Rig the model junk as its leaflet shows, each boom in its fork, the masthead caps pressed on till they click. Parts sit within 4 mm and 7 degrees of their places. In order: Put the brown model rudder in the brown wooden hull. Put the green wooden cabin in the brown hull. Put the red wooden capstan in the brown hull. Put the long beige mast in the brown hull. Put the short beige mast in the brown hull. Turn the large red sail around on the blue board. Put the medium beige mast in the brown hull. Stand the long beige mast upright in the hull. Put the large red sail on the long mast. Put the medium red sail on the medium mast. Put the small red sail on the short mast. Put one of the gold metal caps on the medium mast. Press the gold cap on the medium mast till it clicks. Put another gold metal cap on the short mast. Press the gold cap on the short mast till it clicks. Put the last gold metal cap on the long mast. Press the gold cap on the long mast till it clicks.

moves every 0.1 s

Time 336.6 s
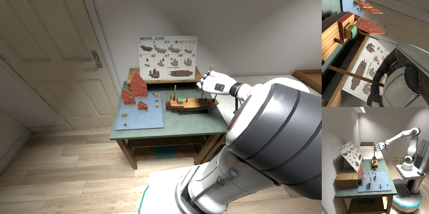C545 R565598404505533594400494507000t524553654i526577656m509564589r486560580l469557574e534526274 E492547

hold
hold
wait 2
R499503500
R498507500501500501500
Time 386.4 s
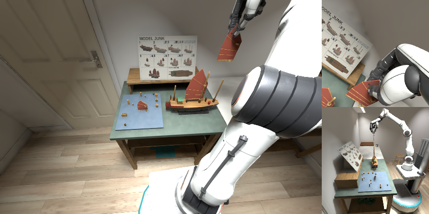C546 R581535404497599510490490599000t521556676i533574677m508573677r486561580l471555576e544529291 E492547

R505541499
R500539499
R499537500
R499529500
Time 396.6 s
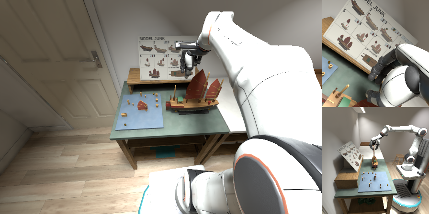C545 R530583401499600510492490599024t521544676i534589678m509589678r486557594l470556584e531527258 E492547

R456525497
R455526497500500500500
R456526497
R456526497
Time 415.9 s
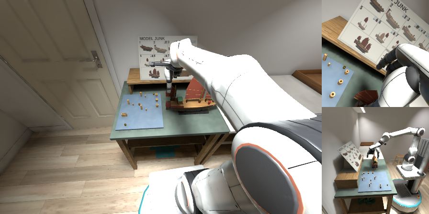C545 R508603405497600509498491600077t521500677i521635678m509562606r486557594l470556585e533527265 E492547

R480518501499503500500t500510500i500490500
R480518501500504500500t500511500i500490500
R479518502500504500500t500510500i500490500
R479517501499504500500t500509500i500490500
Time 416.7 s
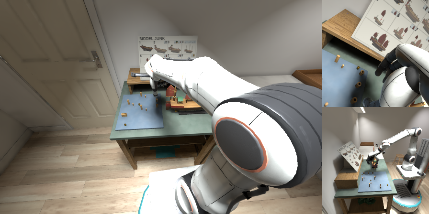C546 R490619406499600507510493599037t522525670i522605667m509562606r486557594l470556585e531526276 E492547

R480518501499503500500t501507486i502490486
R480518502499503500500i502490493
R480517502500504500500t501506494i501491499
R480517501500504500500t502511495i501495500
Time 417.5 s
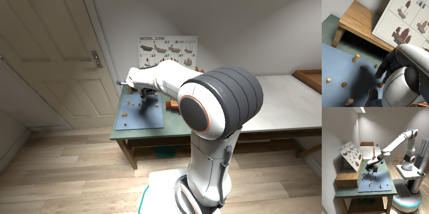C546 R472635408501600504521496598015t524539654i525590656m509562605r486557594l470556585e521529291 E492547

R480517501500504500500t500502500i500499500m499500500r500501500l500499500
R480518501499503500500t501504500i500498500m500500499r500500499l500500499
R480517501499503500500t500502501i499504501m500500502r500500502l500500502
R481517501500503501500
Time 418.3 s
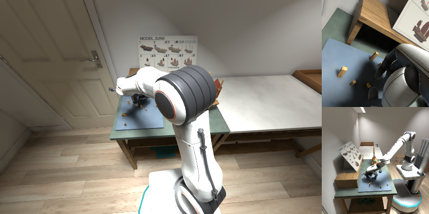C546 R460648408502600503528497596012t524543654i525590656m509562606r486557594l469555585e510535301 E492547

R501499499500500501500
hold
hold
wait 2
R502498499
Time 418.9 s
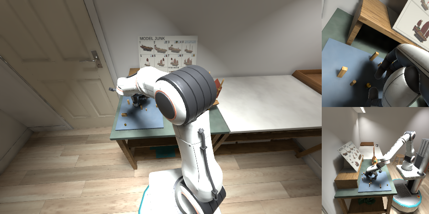C546 R460649408501600502528497596012t524543654i525590656m509562606r486557594l469555585e510535301 E492547

hold
hold
R501500500
R500504501
R499510501
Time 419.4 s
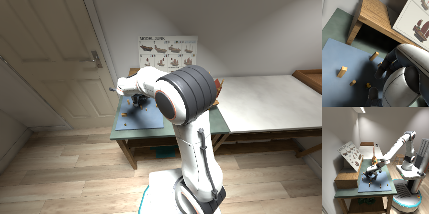C546 R460649409501600502528497596012t524543654i525590656m509562606r486557594l469555585e510535302 E492547

R499514501
R499514500
R500511500
R501508499
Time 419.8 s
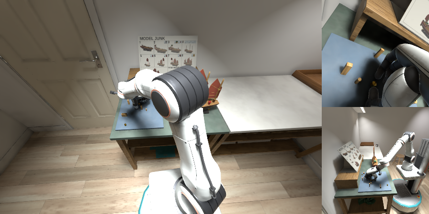C546 R459656409501600502528498596012t524543654i525590656m509562606r486557594l469555585e507537304 E492547

hold
R501500499
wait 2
Rt500505501i500496501
hold
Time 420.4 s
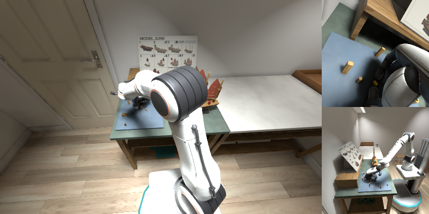C546 R459656409501600502528497596009t524545655i525589656m509561605r486557594l469555585e507537305 E492547

Ri500496500
Rt500503500i500495500
hold
Rt500502500i500495500
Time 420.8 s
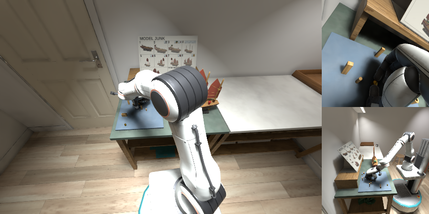C546 R459656409501600503528497596003t524549655i525584656m509561605r486557594l469555585e507537305 E492547

Rt500503500i500495500
Rt500503500
Rt500499500i500500501
Rt500501499i500498499m500500499r500500499l501500499
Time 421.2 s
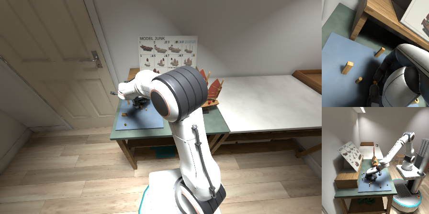C546 R459656409501600503528497596001t524550655i526582657m509561605r486557594l469555585e507537305 E492547

Rt501503498i501496498m500500496r500500496l501500496
Rt501505497i501495497m500499495
Rt501505498m500500495r500500496l501501496
Rt501505498i501495498m500500495r500500496l501501496
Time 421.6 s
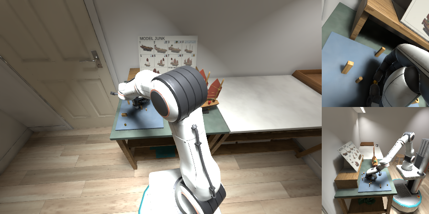C546 R459656409501600502528497596000t524551654i526580655m509561600r486557589l470556580e507537305 E492547

Rt500503500i500497500m500500495r500500496
Rt500502500i500499500m500500496r500501496l500501497
Rm500501497r500501497l500501497
R501496500t501503499i501498499m500501497r499501497
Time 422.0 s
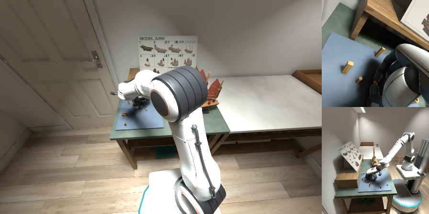C546 R459656409501600502528497596000t524550654i526581656m509562594r486558584l470557576e507537305 E492547

R501488500t501504499i501496499m500501497r499501497l500501498
R501482499t501503499i500497499m500501497r499501497l500501498
R501481499t501502499i500498499m500501499r500502498l500501499
R501487499t500502499m500500501r500501501l501500501
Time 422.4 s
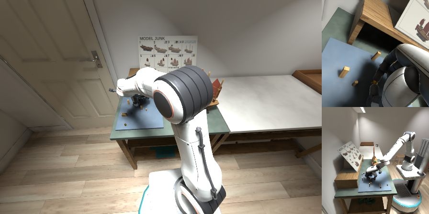C546 R459650409501600503528497596000t525550654i526581656m509563592r486559581l469559574e509535302 E492547

R501493499m500500502l501499502
Rm500500503r500500502
hold
hold
Rl501499500
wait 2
Rl501499500
hold
Rl501499500
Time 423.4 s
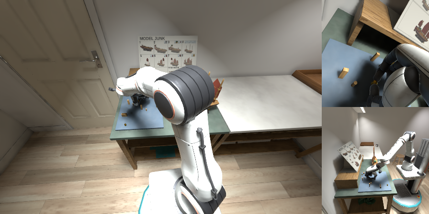C546 R459649409501600502528497596000t524550654i526581656m509563595r486559584l470556576e509535302 E492547

hold
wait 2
R501491500
R502481499
R507469498
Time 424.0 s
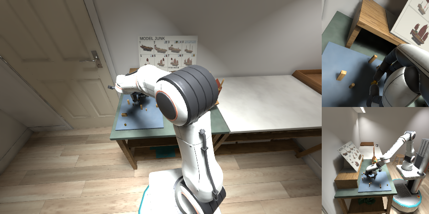C546 R459644409501600503528497596000t524550654i526581656m509563595r486559584l470556576e510534301 E492547

R513462498500498500500
R523461497500496500500
R533466496500495500500
R540469495500494500500
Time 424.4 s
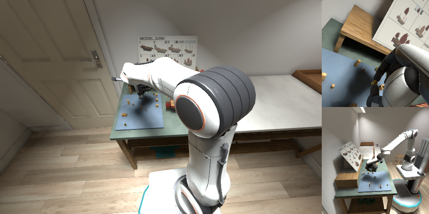C546 R471628408501600503522497598000t524550654i526581656m509563595r486559584l470556576e519530292 E492547

R542471495500494500500
R543472495501494500500
R543473495501494499500
R543472495500494499500
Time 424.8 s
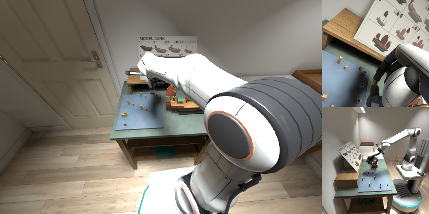C546 R489616406501600505512495599000t524550654i526581656m509563595r486559584l470556576e529527279 E492547

R542472495500494500500
R542473495501494500500
R543473495501493499500
R543472495500493499500
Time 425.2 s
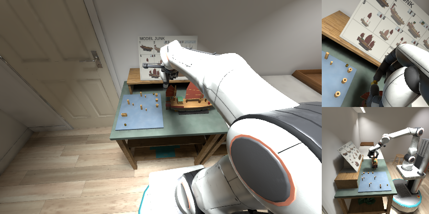C546 R507604404500600506502494600000t524550654i526581656m509563595r486559584l470556576e533526268 E492547

R542474495500494499500
R538484496500495499500
R530498496500495499500
R518509498
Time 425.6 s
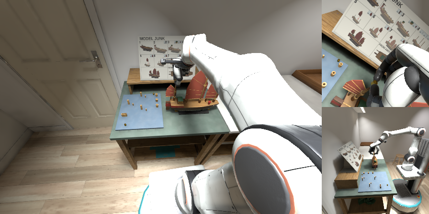C545 R522599403499600506494494600000t524550654i526581656m509563595r486559584l470556576e533527263 E492547

R506513499
R501509500
hold
hold
hold
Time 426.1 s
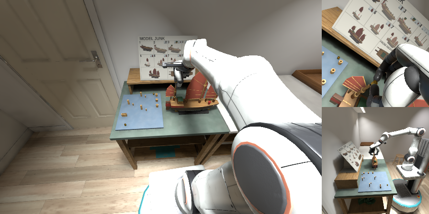C546 R523603403500600506494494600000t524550654i526581656m509563595r486559584l470556576e532527263 E492547

hold
R500500500
R499500500
hold
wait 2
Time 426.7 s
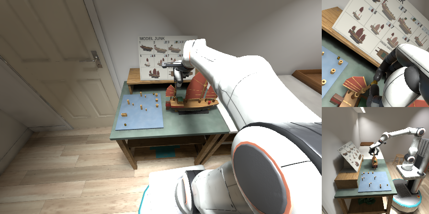C546 R522603403500600506494494600000t524550654i526581656m509563595r486559584l470556576e532527263 E492547

R500502499
R499505498
R499505498501500500500
R500504499
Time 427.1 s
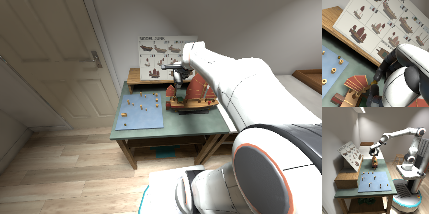C546 R522605402500600507494493600000t524550654i526581656m509563595r486559584l470556576e533527263 E492547

hold
hold
hold
R501501499
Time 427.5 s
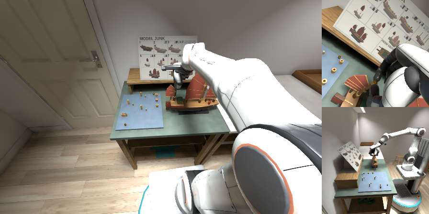C546 R522605402500600507494493600000t524550654i526581656m509563595r486559584l470556576e533527263 E492547

R501502499
R500502500
R500501500
hold
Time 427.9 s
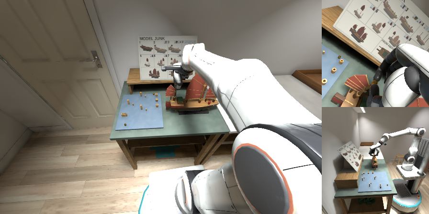C545 R522606402500600507494493600000t524550654i526581656m509563595r486559584l470556576e533527263 E492547

hold
Rt500501500i500499500l500499500
Rt500500499i500499500l500500501
Rt500499500i500501500l500501500
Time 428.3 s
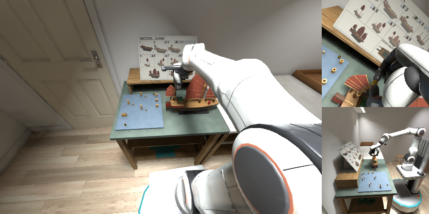C545 R522606402500600507494493600001t524550654i526581656m509563595r486559584l470555576e533527263 E492547

Rt500498500i500502500l500501500
Rt500498500i500503500
Rt500497500i499503500
Rt500494500i499507500m500499504r500499503l501500502
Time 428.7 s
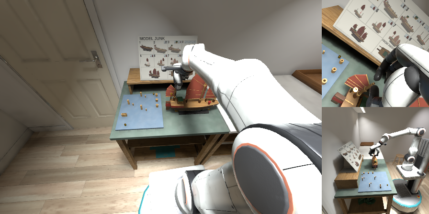C546 R522606402500600507494493600005t524547654i526584656m509563595r486559584l469556576e533527263 E492547

Rm500499507r500497505l501499505
Rm500499507r500497505l501499505
Rm500500506r500498504l500500505
Rr500500503l500500503
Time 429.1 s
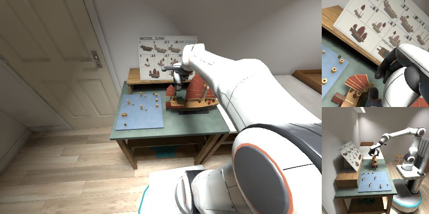C546 R522606402500600507494493600012t524542654i525590656m509562603r486556590l470555582e533527263 E492547

Ri499501500r500500503l500500502
Rm500500501l501500502
Rr500501502
Rt500500501
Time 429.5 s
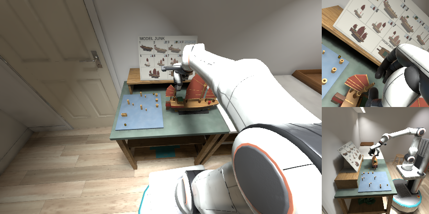C546 R522606402500600507494493600013t524542654i525591656m509562605r486557593l470555585e533527263 E492547

hold
hold
hold
hold
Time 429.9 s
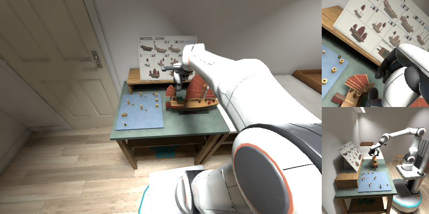C546 R522606402500600507494493600013t524542655i524591656m509562605r486557594l470555585e533527263 E492547

R500493498
R501487496
R501489492
R501495488
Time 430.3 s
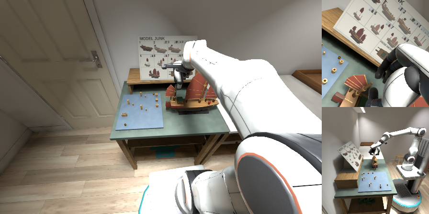C546 R522602400500600507494493600013t524542655i524591656m509562605r486557594l470555585e533527261 E492547

R501500488
R501503491
R500505495
R500505498
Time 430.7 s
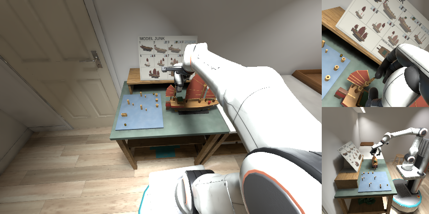C545 R522604397500600507494493600013t524542655i524591656m509562605r486557594l470555585e533527257 E492547

R500504500
R501504500
hold
hold
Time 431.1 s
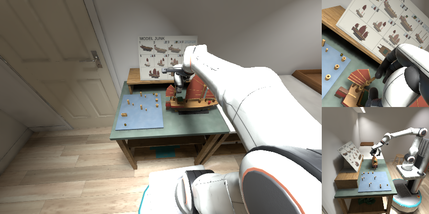C545 R522605397500600507494493600013t524542655i524591656m509562605r486557594l470555585e533527257 E492547

R500500499
hold
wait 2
R500496508
R499493518
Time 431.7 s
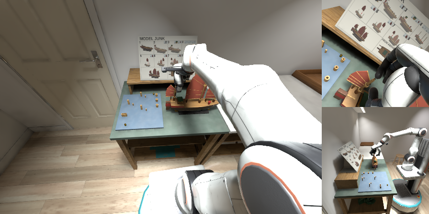C545 R522604399500600507494493600013t524542655i524591656m509562605r486557594l470555585e533527259 E492547

R498490529500503500500
R498487534500506500500
R498488527499511500500
R498492516499515501500
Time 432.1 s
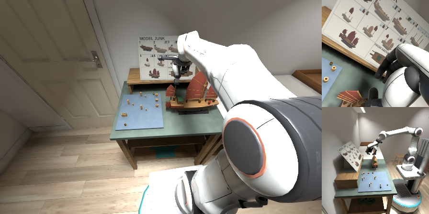C546 R521600411500600504507496600013t524542655i524591656m509562605r486557594l470555585e532526271 E492547

R498495508500517501500
R498497504500517500500
R498497503500517500500
R499497502500517500500
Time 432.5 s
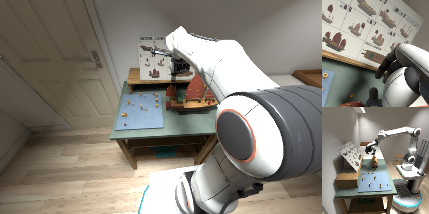C546 R520598414500600504533496594013t524542655i524591656m509562605r486557594l470555585e532526276 E492547

R499497502499517500500
R498498502499517500500
R498498503499517500500
R499497503499517500500
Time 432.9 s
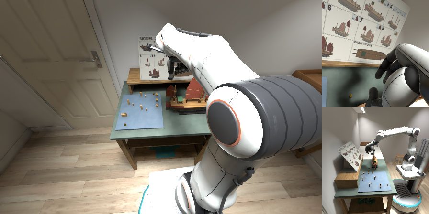C546 R519597415500600503557497582013t524542655i524591656m509562605r486557594l470555585e530527281 E492547

R499497502498517500500
R499498502498517500500
R498498502498517500500
R499498502498517500500
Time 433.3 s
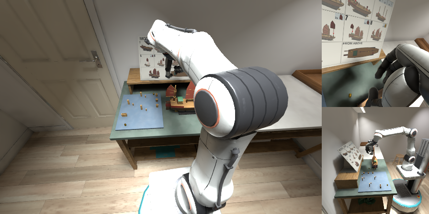C546 R519596417500600501576499564013t524542655i524591656m509562605r486557594l470555585e527528290 E492547

R499498502498515501500
R499499502498513501500
R499499501499510500500
R500499500499507500500
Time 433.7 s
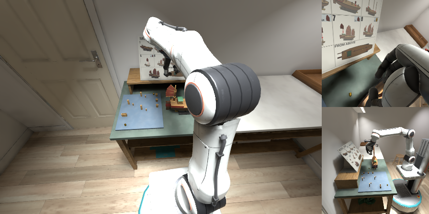C546 R518596418500600500587500549013t524542655i524591656m509562605r486557594l470555585e524531297 E492547

hold
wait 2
R500499499
hold
R501503499499500499500t500499500i500502500
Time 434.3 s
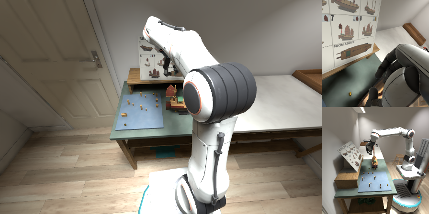C546 R518596418500600499588501548013t524542655i524591656m509562605r486557594l470555585e524531299 E492547

R503511500498499499500
R504522501496498498500i500501500
R505532501494498497500t500499500
R505539501493498496500
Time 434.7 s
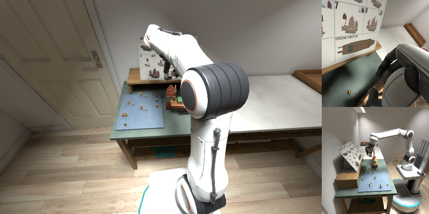C546 R519605418503600493587501550014t524541655i525593656m509562605r486557594l470555585e523532302 E492547

R505540502494497496500
R506540502493497496500
R506540501493497496500
R505540501494497496500
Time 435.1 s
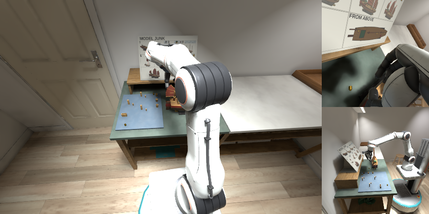C546 R522623418510598482585502553015t524541655i525592656m509562605r486557594l470555585e520536311 E492547

R505541501494497495500
R505540501493497495500
R505538501493497496500
R505531501495497497500
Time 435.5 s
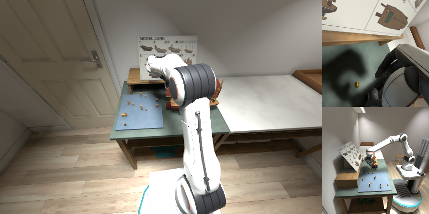C546 R525641418518594472582502557015t524541655i525592656m509562605r486557594l470555585e518542320 E492547

R504522501497498498500
R502513500498499499500
R501505500
hold
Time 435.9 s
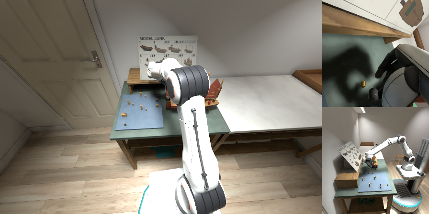C546 R526648418520593468581503559015t524541655i525592656m509562605r486557594l470555585e517545324 E492547

hold
R500506498
R499515497
R500520497
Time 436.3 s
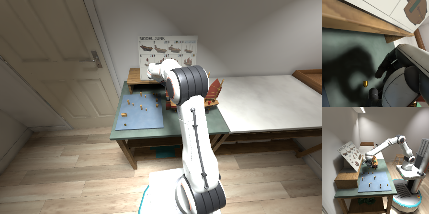C546 R525652418520593468581503559015t524541655i525592656m509562605r486557594l470555585e516546325 E492547

R500518498
R501514499
R501509499
R501503499
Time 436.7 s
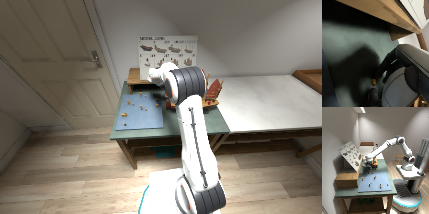C546 R526658418520593468581502559014t524541655i524592656m509562605r486557594l470555585e516548326 E492547

R500501499
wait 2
R500500499t500505500i500496501
R500499499
hold
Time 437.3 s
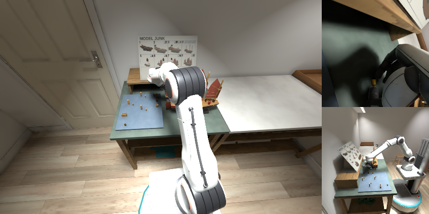C546 R526658418520593469581502559010t524545655i525590656m509562605r486557594l470555585e516548326 E492547

Rt500503500i500495500
hold
Ri500495500
Rt500503500i500495500
